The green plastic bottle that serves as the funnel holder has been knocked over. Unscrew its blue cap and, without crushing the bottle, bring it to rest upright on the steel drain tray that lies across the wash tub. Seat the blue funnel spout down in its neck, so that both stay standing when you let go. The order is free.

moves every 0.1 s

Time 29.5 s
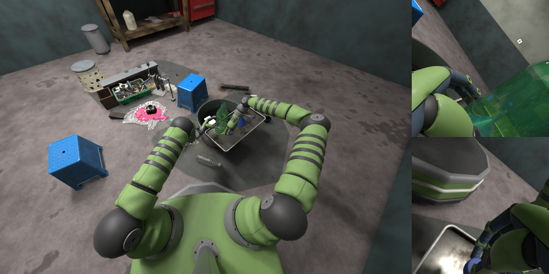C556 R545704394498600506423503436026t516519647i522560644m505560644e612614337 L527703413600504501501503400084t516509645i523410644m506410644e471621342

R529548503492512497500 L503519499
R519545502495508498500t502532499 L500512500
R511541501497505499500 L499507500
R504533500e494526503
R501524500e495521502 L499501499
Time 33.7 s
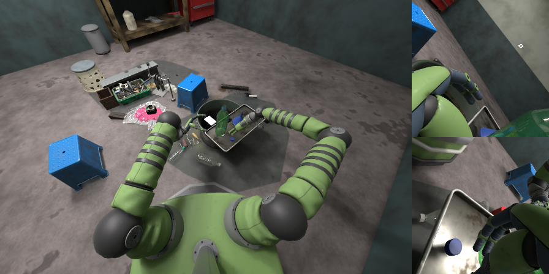C556 R558709403492592538409509459055t515506646i523575644m506576644e628619322 L496698413600503502502503400115t515524642i523394644m506394643e458618346

R513484512523509508500 L481494499
R513485512523509507500
R513485512523509507500
R513485512523509507500
R512486513523509508500
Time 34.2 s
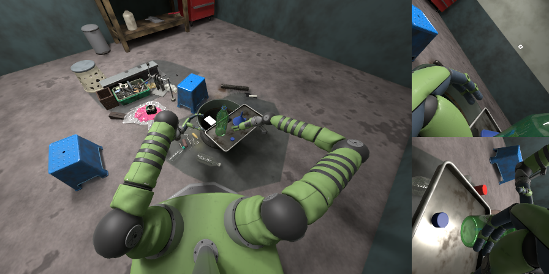C556 R563703410491575565404511474055t515506646i523575644m506576644e638621309 L492697413600503501501503400115t515524642i523394644m506394643e455617347

R512487513523510508500
R512487513523510507500
R512487513523509507500
R512487513523509507500
R512487513523509507500
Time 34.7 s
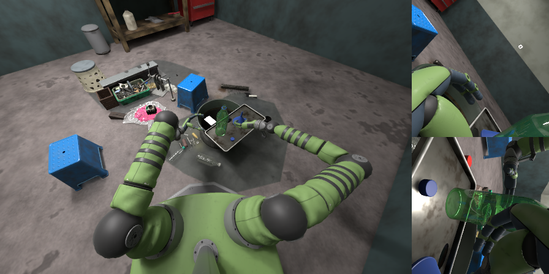C556 R568697416494550586401506490055t515506646i523575644m506576644e643632298 L492697413600503501501503400115t515524642i523394644m506394643e455617347

R511487513522509507500
R510489512520508506500
R508490510516507505500
R506493507512505503500
R504494505508503502500
